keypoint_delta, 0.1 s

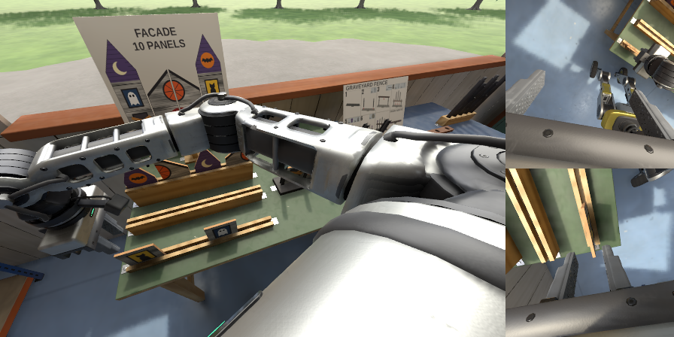R -305 376 138, 1 100 0, 31 0 -95, 33. L -481 -8 11, 0 100 0, 80 0 60, 110. Base. Head -37 47. Camera 551, 0 73 68, 100 0 0

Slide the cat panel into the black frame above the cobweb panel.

R498529500499501499499501499 L500500500 B500500500
